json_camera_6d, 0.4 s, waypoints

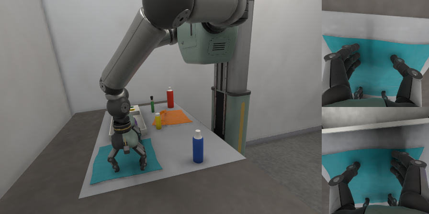R -157 170 757, 9 95 31, 97 -15 19, 74, tips 0 -47 145, 23 45 147, 0 45 147, -23 45 147. L -118 219 592, 9 95 30, -97 15 -18, 74, tips 0 47 145, 23 -45 147, 0 -45 146, -23 -45 147. Base. Camera 394, -8 -95 -30
{"right": {"position": [-0.157, 0.170, 0.757], "rotation": [-0.223, -0.281, 0.934, 0.971, -0.153, 0.186], "gripper": 0.074, "thumb": [0.000, -0.047, 0.145], "index": [0.023, 0.045, 0.147], "middle": [0.000, 0.045, 0.147], "ring": [-0.023, 0.045, 0.147]}, "left": {"position": [-0.118, 0.219, 0.592], "rotation": [0.219, 0.274, -0.936, -0.971, 0.153, -0.183], "gripper": 0.074, "thumb": [0.000, 0.047, 0.145], "index": [0.023, -0.045, 0.147], "middle": [0.000, -0.045, 0.146], "ring": [-0.023, -0.045, 0.147]}, "base": [0.000, 0.000, 0.000]}

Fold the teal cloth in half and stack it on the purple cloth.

{"right": {"position": [-0.157, 0.171, 0.757], "rotation": [-0.231, -0.279, 0.932, 0.969, -0.151, 0.195], "gripper": 0.055, "thumb": [0.000, -0.032, 0.144], "index": [0.023, 0.037, 0.147], "middle": [0.000, 0.037, 0.147], "ring": [-0.023, 0.037, 0.147]}, "left": {"position": [-0.116, 0.222, 0.593], "rotation": [0.218, 0.275, -0.936, -0.970, 0.163, -0.178], "gripper": 0.054, "thumb": [0.000, 0.030, 0.144], "index": [0.023, -0.037, 0.147], "middle": [0.000, -0.037, 0.146], "ring": [-0.023, -0.037, 0.147]}, "base": [0.000, 0.000, 0.000]}
